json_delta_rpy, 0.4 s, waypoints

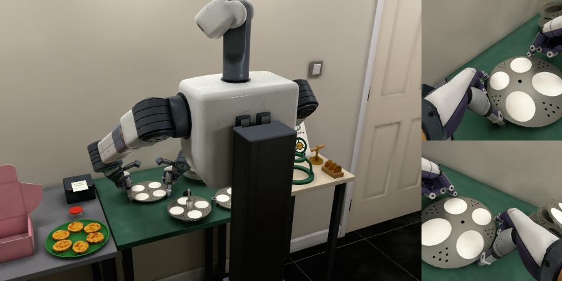R 653 20 14, 4 26 -96, 99 -11 1, 70, tips 15 -12 123, 14 102 125, 6 44 74, -10 40 66, -22 39 59. L 679 172 13, -5 -26 -96, -97 24 -1, 73, tips 14 13 123, 15 -106 124, 6 -44 74, -10 -40 66, -21 -39 59. Base. Camera -887 499 937, 84 -38 -39, -41 -91 1

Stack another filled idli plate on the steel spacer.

{"right": {"position": {"x": -0.3, "y": 0.7, "z": 0.1}, "rotation": {"roll": 0.1, "pitch": 0.0, "yaw": 0.1}, "grip": 0.76, "thumb": {"thumb_x": 0.1, "thumb_y": 0.7, "thumb_z": 0.5}, "index": {"index_x": 1.1, "index_y": 7.2, "index_z": -2.0}, "middle": {"middle_x": -0.2, "middle_y": 0.0, "middle_z": -0.7}, "ring": {"ring_x": 0.0, "ring_y": -0.1, "ring_z": 0.0}, "little": {"little_x": 0.4, "little_y": 0.2, "little_z": -0.7}}, "left": {"position": {"x": 0.1, "y": -0.7, "z": 0.3}, "rotation": {"roll": 0.0, "pitch": 0.0, "yaw": -0.1}, "grip": 0.75, "thumb": {"thumb_x": 0.5, "thumb_y": -1.0, "thumb_z": 0.7}, "index": {"index_x": 0.2, "index_y": 0.0, "index_z": 0.6}, "middle": {"middle_x": 0.0, "middle_y": -0.1, "middle_z": -0.2}, "ring": {"ring_x": 0.0, "ring_y": 0.0, "ring_z": 0.2}, "little": {"little_x": 0.0, "little_y": -0.1, "little_z": 0.2}}, "base": {"forward": 0.0, "left": -0.1, "turn_left": 0.0}}
